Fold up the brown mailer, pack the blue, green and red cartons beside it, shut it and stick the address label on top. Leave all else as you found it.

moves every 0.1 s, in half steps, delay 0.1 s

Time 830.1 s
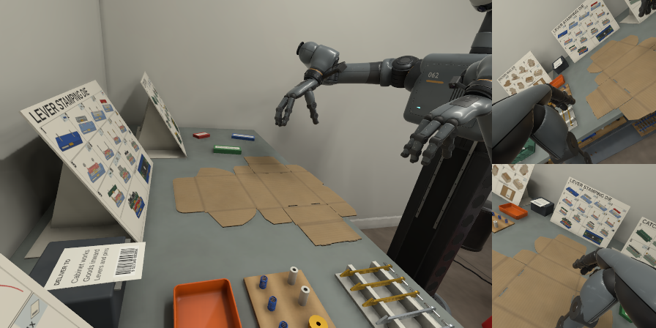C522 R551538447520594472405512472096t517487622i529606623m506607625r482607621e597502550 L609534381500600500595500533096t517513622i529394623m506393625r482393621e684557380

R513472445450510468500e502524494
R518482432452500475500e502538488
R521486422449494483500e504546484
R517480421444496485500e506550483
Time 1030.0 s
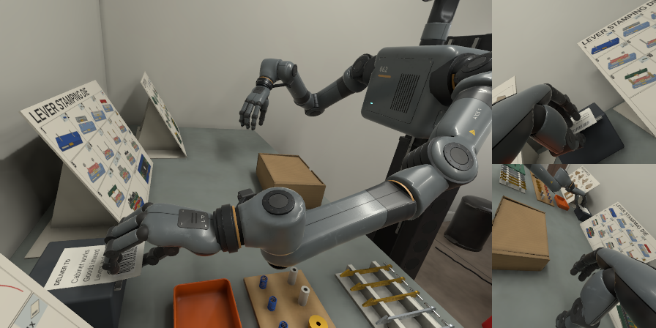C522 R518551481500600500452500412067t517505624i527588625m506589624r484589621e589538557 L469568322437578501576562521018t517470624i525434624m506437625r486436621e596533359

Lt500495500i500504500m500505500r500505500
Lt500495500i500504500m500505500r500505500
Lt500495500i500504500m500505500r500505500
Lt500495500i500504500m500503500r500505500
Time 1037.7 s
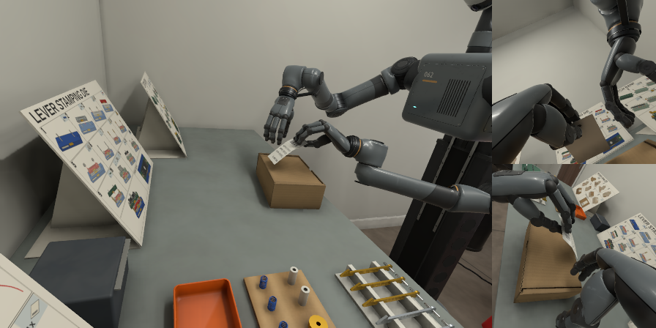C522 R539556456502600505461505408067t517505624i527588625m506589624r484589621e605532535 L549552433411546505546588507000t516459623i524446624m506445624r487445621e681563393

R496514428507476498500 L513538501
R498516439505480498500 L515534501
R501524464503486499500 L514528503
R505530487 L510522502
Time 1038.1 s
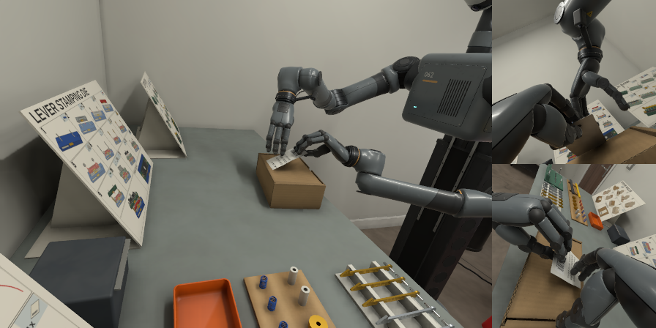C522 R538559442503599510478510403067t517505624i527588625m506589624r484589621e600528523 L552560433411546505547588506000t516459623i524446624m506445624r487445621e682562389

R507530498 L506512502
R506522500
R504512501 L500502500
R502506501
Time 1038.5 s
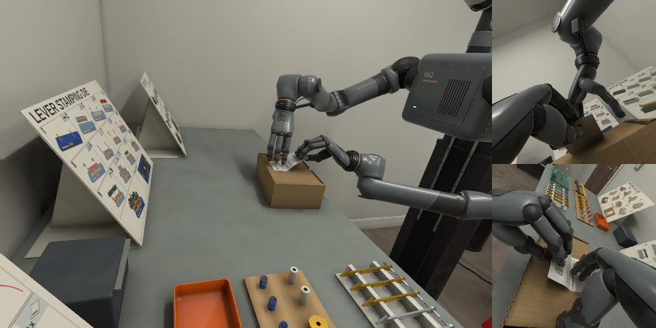C522 R540565441502600510479510403067t517505624i527588625m506589624r484589621e602530524 L553562433412546505547588506000t516459623i524446624m506446624r487445621e682562388

hold
L498500499
R502506501
R502510501
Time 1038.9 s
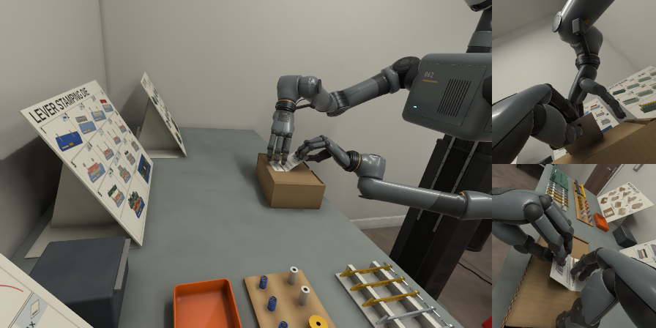C522 R540565441502600509479509403067t517505624i527589625m506589624r484589621e602530524 L553562433412546506547588506000t517459623i524446624m506446624r487445621e682562388

R502516501
R502520501
R501524503
R503526503 Li500506498m500501499r500501500
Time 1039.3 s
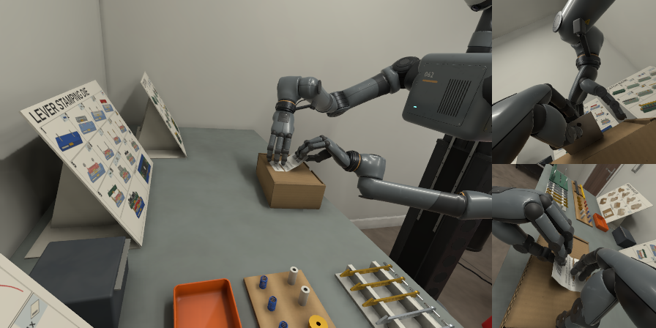C522 R539565441501600508478508403067t517505624i527588624m506589624r484589621e602531524 L553562433412546505547588506000t517459623i524446624m506446623r487445621e682562388

R503528503
R503528503i500500501
R505530504
R505532504m500501501
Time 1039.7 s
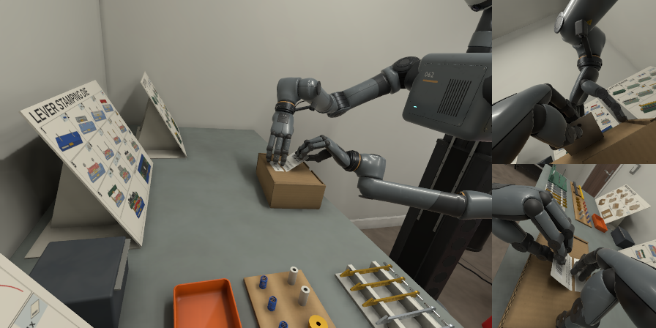C522 R539566441500600507478506403067t517505624i527589625m506588624r484589621e603531524 L553562433412546505547588506000t517459623i524446624m506446623r487446621e682562388

Rm500502501
R505532504
hold
hold
R505534504m500503502 L496500499501500498500t500497499i500503499m500501500
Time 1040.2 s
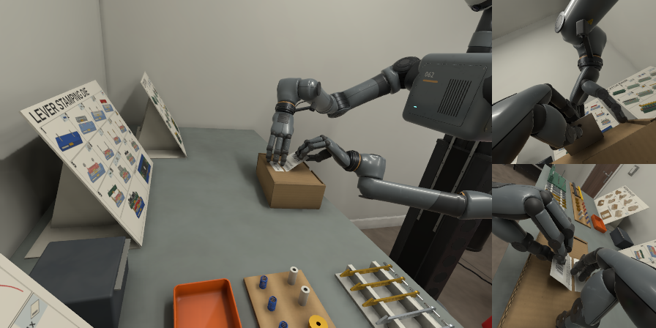C522 R539566441500600506478505403067t517505624i527589625m506588624r484589621e603531524 L553562433411546505546588506000t516459623i524446624m506446623r487446621e682562388

L496500499500500494500t501500500i500501500m500501500
Rm500504502 L494500498502500490500t500501500i500499500m500499500r500499500
L493502497503500486500t500502500i500498500m500498500r500498500
L489500496503498482500t500502500i500497500m500497500r500497500
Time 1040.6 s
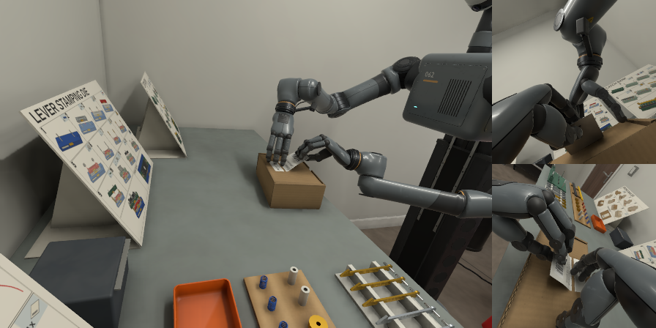C522 R539566441499600505478505403067t517505624i527589625m506587624r484589621e603532524 L553562433414550506551586507000t517460623i524445624m506446623r487446621e684563393

Rm500505502 L489502496501498481500t500504500i500497500m500496500r500496500
L491500495502500484500t500511500i501491500m500491500r499492500e507508550
L491498495502500484500t500515500i501489500m500490501r499491500e497502520
Rm500505502 L491500496503500482500t499515500m500492501r499491500
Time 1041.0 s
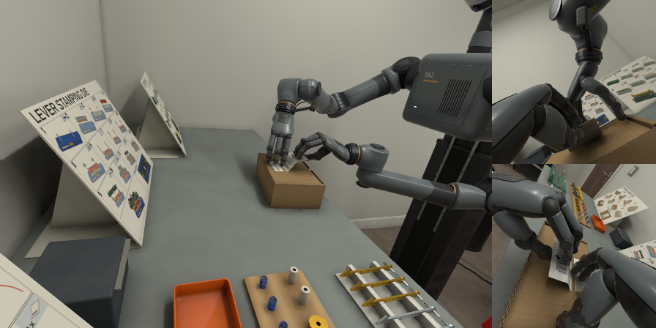C522 R539566441499600505478505403067t517505624i527589625m506588624r484589621e603532524 L552561433420560507561579508012t518467623i525439624m506439623r486439621e686565404

Ri500499500 L490502498503500482500t499512500
L492504499502500484500t499508500r500497500e476496463
R505536504m500506502 L496504499501500487500m500499500e481494461
L503502499501500492500t499501500
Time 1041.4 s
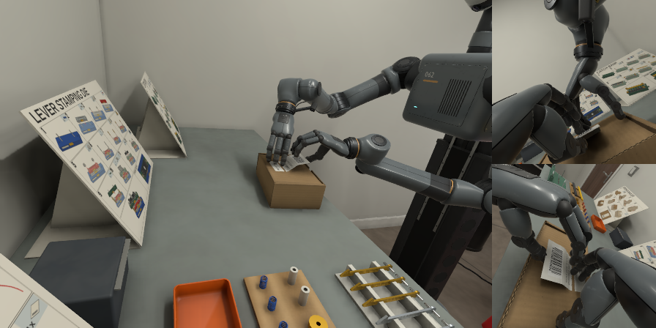C522 R539566441499600505478505403067t517505624i527589625m506588624r484589621e603532524 L551561433428569508569572510032t517481623i525432624m506433624r486432621e681564397

Ri500499500 L504502500t499498501
R505536504m500507502 L508502501t499497501
L508502501t500497500
Rm500508502 L506500500t500498500
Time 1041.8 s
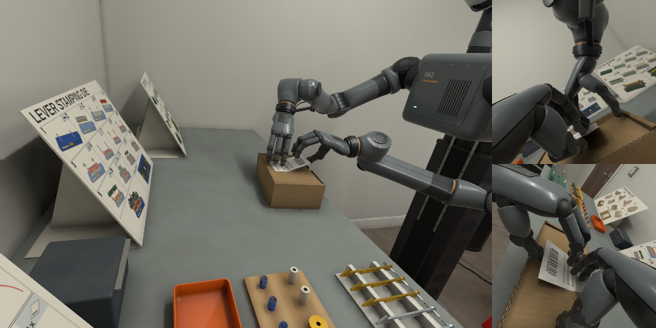C522 R539566441499600505478505403067t517505624i527589625m506587624r484589621e603532524 L552562433430571508571570510029t516478624i525432624m506432624r486432621e682564397

Ri500499500 Lt500498500
hold
Rm500508502 Lt500498500
Rm500508502
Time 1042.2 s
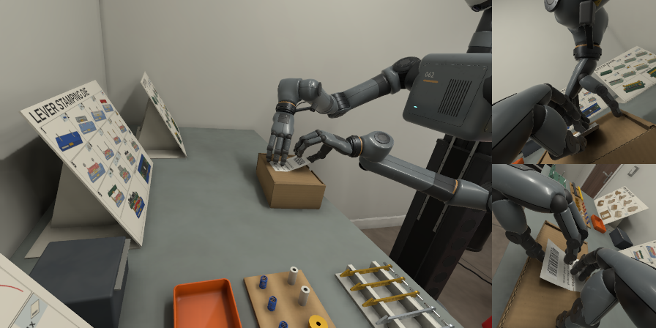C522 R539566441499600506478505403067t517505624i527589625m506588624r484589621e603532524 L554561433429570508571570510027t517476624i525432624m506432624r486432621e683564396

Rm500509502
L494504498
L493506495
L491508495
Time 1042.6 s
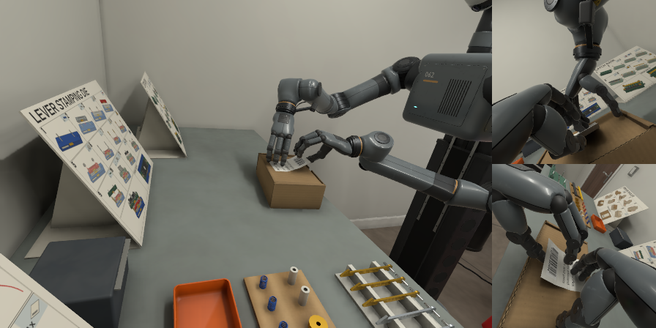C522 R539566441499600506478505403068t517505624i527589624m506588624r484589621e603532524 L553561433429570508571570510026t517475624i525432624m506432624r486432621e683564396

Rm500509502 L493506497
Ri500498500m500510502
hold
hold
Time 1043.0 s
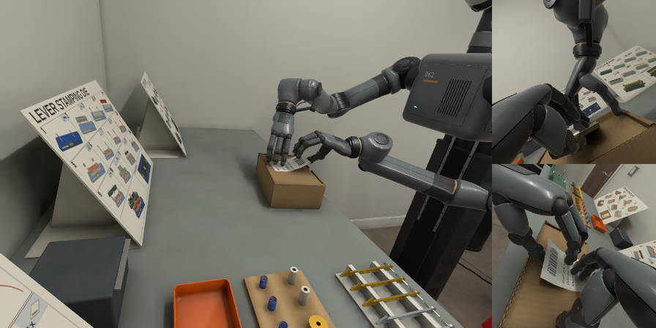C522 R539566441499600506478505403068t517505624i527589624m506588624r484589621e603532524 L553562433429570508571570510026t517475624i525432624m506432624r486432621e683564397

Rm500510503 L503502499
L513500501
Ri500497501 L526494499499500504500
Rm500511503 L534486494498500510500e541500499
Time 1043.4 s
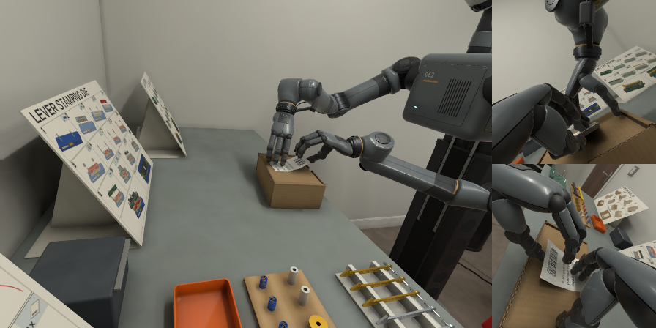C522 R539566441499600506478505403068t517505624i527589624m506588624r484589621e603532524 L556561433429570508571570510026t517475624i525432624m506432624r486432621e686564397

L542476484497500518500
L547468471495500524500
L551474451492502521500
Ri500497500 L551486434491502514500
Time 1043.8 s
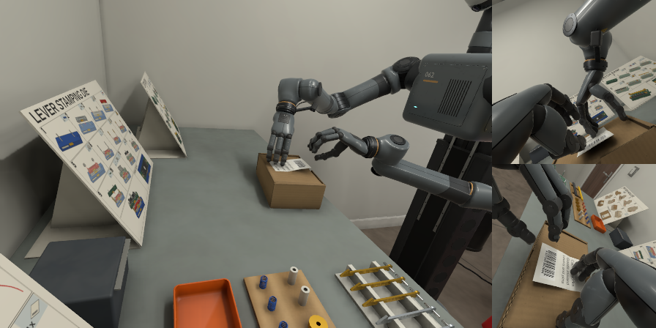C522 R539566441499600506478505403068t517505624i527589625m506588625r484589621e603532524 L566554430420560506560580507026t517475624i525432624m506432624r486432621e701563397

Rm500511502 L539496438491502507500
Rm500512502 L526500454494502504500
L509500476
hold
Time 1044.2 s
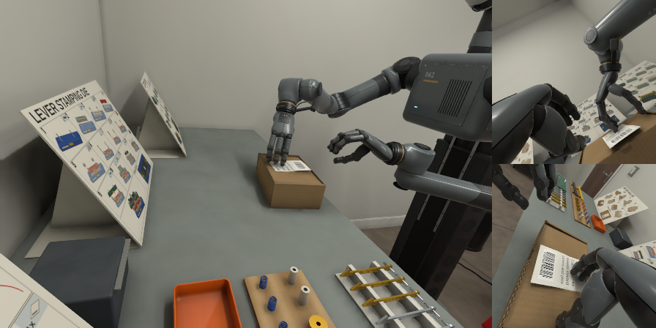C522 R539566441498600506478505403067t517505624i527588625m506588625r484589621e603532525 L575553419417556504556583502026t517475624i525432624m506432624r486432621e711561396

L493502497500500500500
hold
L494504498
hold
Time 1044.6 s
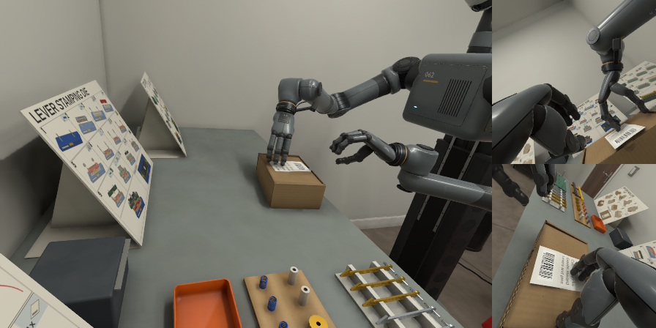C522 R539566441498600506478505403067t517505624i527588625m506589625r484589621e603532525 L575552418417555504556583502026t517475624i525432624m506432624r486432621e711561396

Rm500512502
R504536501
R504528501
R502522501
R496518499i500499500
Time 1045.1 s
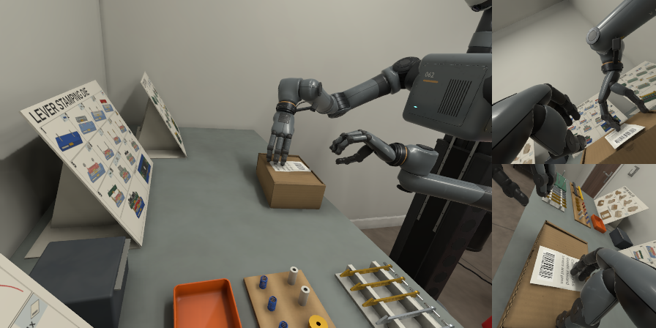C522 R539566441499600506478506403067t517505624i527587625m506589625r484589621e603531524 L574552418417556504556583502026t517475624i525432624m506432624r486432621e711561396

R491518496i500501500
R488518498i500502500m500512501
R494518500
R511518504
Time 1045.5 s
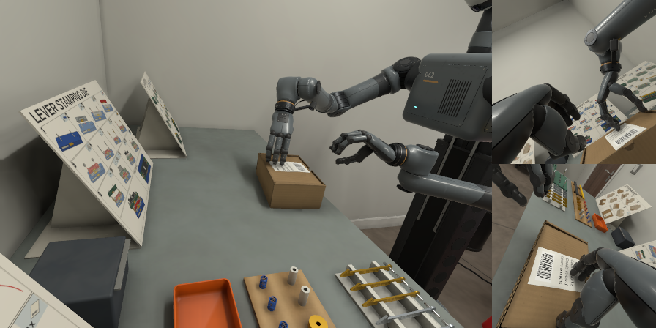C522 R538565441500600508479508403067t517505624i527588625m506589625r484589621e602530523 L575552418417555504556583502026t517475624i525432624m506432624r486432621e711561396

R529516507
R545516506
R551516507m500504501
R553516507m500499501
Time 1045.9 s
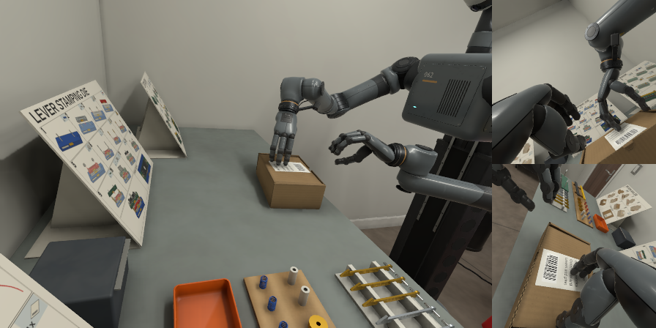C522 R544565442500600507478507403073t517505624i527588625m506600625r484589621e605534528 L574553418417556505556583502026t517475624i525432624m506432624r486432621e711561396

R550516509m500495501
R548514508m500493501
R548514510m500490501
R543514510m500489500
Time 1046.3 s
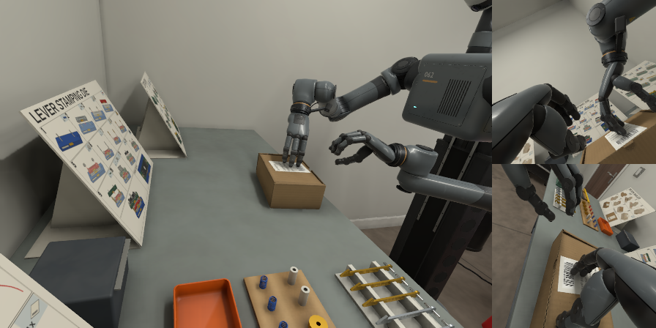C522 R554566443500600508478507403073t517505624i527588625m506599625r484589621e609538533 L574553418417556505556583502026t517475624i525432624m506432624r486432621e711561396

R535514509m500489500
R519512505m500490500
R507512505m500492500
hold
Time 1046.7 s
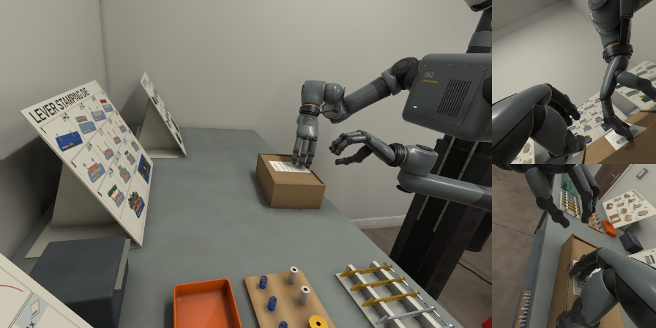C522 R560566443501600508479508403068t517505624i527588625m506589624r484589621e611539534 L574553418417556505556583502026t517475624i525432624m506432624r486432621e711561396

hold
hold
R500486506t500494500i501507500m500504501r499506500 L505498498t500506500i501494500m500494500r499494500
R498460512503506497500t500492500i501510499m500508501r499507500 L510494495t500511500i501488500m500488500r499489500
R485440533500522500500m500509500 L515490493t500516500i501484500m500484500r499487501
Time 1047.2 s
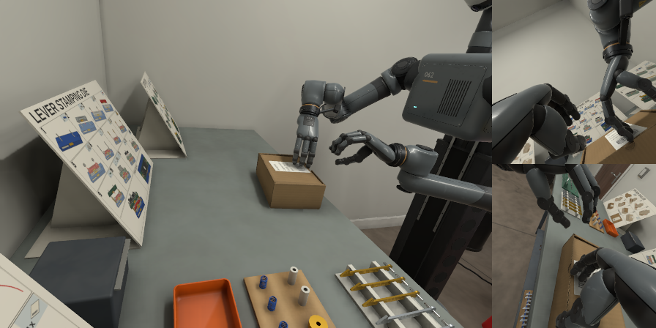C522 R560564444502600509478509403072t517502624i528592625m506589625r483592621e610538535 L575552418417556505556583502032t517477624i526429624m506429624r485429621e712560396

R477440555497538503500i500503500m500506500 L521488491t500518500i502483500m500483500r499485501e518490486
R469444576494548504500i500499501 L523488490t500518500i502483500m500483500r498483500e521488484
R466452583495552502500m500501500 L523488491t500513500i501488500m500488500r499486499
R465458581495554502500i500499500 L523488491m500493500
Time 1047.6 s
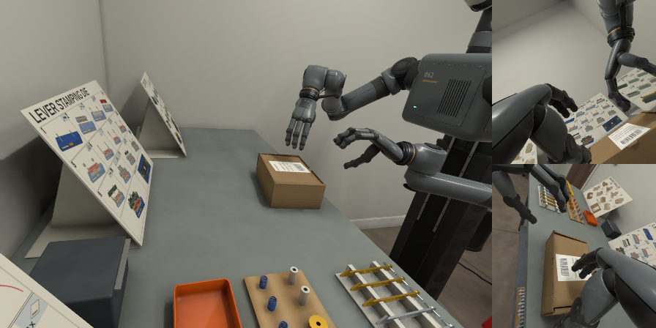C522 R555552457502600506451506413084t516497624i528597625m506596625r483596621e613537543 L579550416417556505556583502075t516499624i528407625m506408625r483409622e716558393

R468462573495550502500 L521488489
R479474550497532503500 L521488489
R491488524499516502500 L518490492r500499500
R496496509 L511494494
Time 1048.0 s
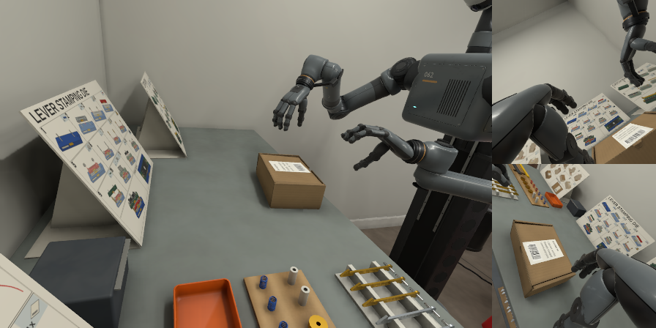C522 R549545470501600501427502431083t516497624i528597625m506596625r483596621e616537548 L584547414417556505556583502083t516503624i528404625m506404624r483404621e721555392

hold
hold
L500500500
hold
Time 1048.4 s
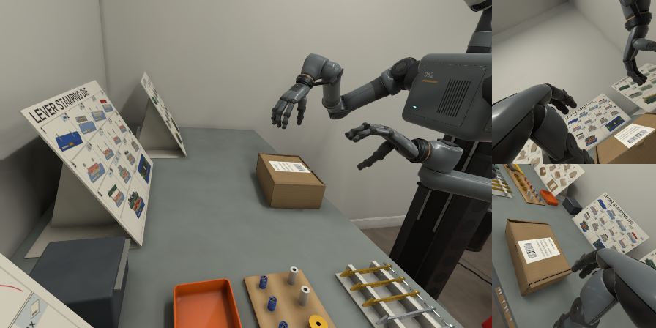C522 R548545470501600502426502432083t516497624i528597625m506596625r483596621e615537548 L585547413417556505556583502083t516503624i528404625m506404624r483403621e722555392

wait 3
L502500501
L506498502
hold
hold
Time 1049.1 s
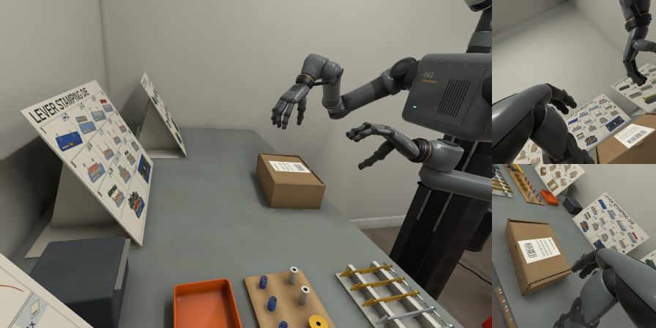C522 R548545470501600502427502432083t516497624i528597625m506596625r483596621e615537548 L585546413417556505556583502083t516503624i528404625m506404624r483403621e722555392

hold
hold
hold
hold
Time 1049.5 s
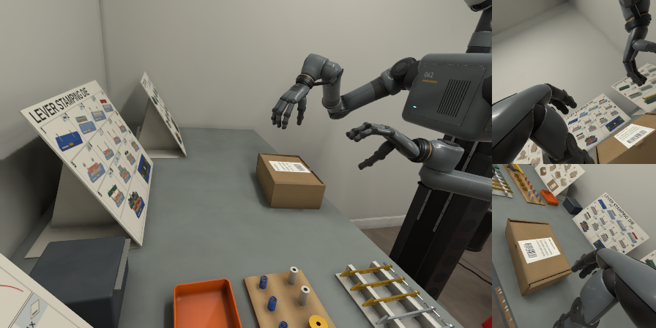C522 R548545470501600502427502432083t516497624i528597625m506596625r483596621e615537548 L585546413417556505556583502083t516503624i528404625m506404624r483403621e722555392

hold
hold
hold
hold
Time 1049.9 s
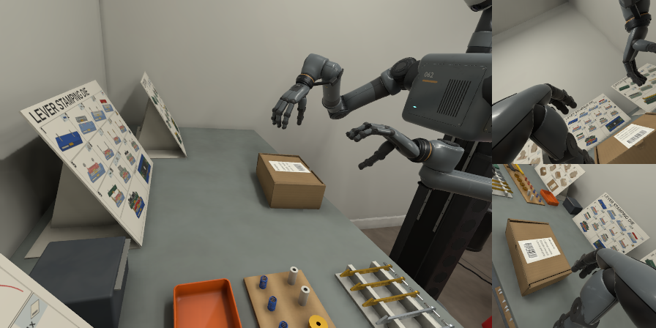C522 R548545470501600502427502432083t516497624i528597625m506596625r483596621e615537548 L585546413417556505556583502083t516503624i528404625m506404624r483403621e722555392

done
